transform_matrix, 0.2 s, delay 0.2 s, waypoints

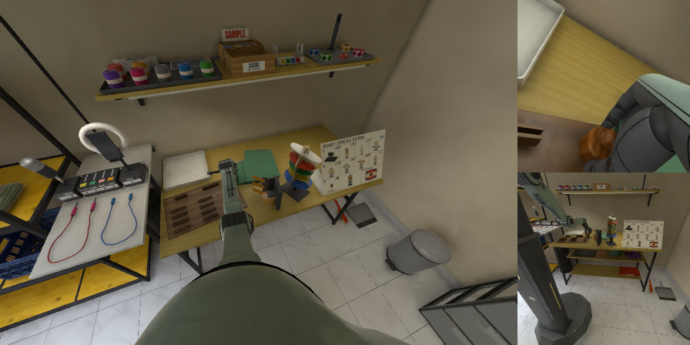R 833 25 835, 1 0 -100, 99 -17 1, 27, tips 19 24 149, 19 87 150, 8 52 89, -13 48 79. Base. Head -11 48. Camera 108 -15 1663, 66 -13 -74, -19 -98 0
matrix: 0.171 0.985 0.009 0.833 0.985 -0.171 0.004 0.025 0.006 0.008 -1.000 0.835; gripper: 0.027; thumb: 0.019 0.024 0.149; index: 0.019 0.087 0.150; middle: 0.008 0.052 0.089; ring: -0.013 0.048 0.079
base: 0.000 0.000 0.000
head: -0.191 0.835

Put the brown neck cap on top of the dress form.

matrix: 0.171 0.985 -0.001 0.833 0.985 -0.171 -0.002 0.025 -0.002 -0.001 -1.000 0.835; gripper: 0.009; thumb: 0.022 0.055 0.141; index: 0.024 0.057 0.141; middle: 0.008 0.052 0.085; ring: -0.013 0.048 0.075
base: 0.000 0.000 0.001
